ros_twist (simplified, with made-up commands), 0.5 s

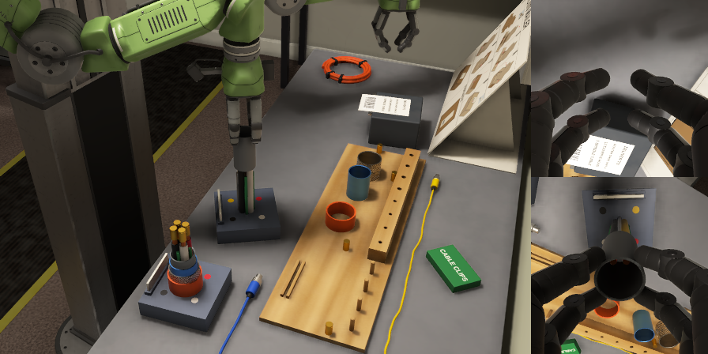R 325 -15 1014, 0 0 -100, -64 77 0, 21, tips 18 -18 147, 18 19 146, -18 19 147, -18 -19 146. L 354 575 957, 0 -1 -100, 82 58 0, 15, tips 18 16 147, 18 -15 147, -18 -15 147, -18 15 147. Base. Camera 871 -772 1626, -44 66 -61, 83 55 0

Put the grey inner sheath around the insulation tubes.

right_twist: {linear: {x: -0.001, y: -0.001, z: -0.027}, angular: {x: 0.00, y: 0.00, z: 0.00}}
right_gripper: {position: 0.006}
right_thumb: {thumb_x: 0.000, thumb_y: 0.000, thumb_z: 0.000}
right_index: {index_x: 0.000, index_y: 0.000, index_z: 0.000}
right_middle: {middle_x: 0.000, middle_y: 0.000, middle_z: 0.000}
right_ring: {ring_x: 0.000, ring_y: 0.000, ring_z: 0.000}
left_twist: {linear: {x: 0.000, y: 0.000, z: 0.000}, angular: {x: 0.00, y: 0.00, z: 0.00}}
left_gripper: {position: 0.015}
left_thumb: {thumb_x: 0.000, thumb_y: 0.000, thumb_z: 0.000}
left_index: {index_x: 0.000, index_y: 0.000, index_z: 0.000}
left_middle: {middle_x: 0.000, middle_y: 0.000, middle_z: 0.000}
left_ring: {ring_x: 0.000, ring_y: 0.000, ring_z: 0.000}
cmd_vel: {linear: {x: 0.000, y: 0.000}, angular: {z: 0.000}}
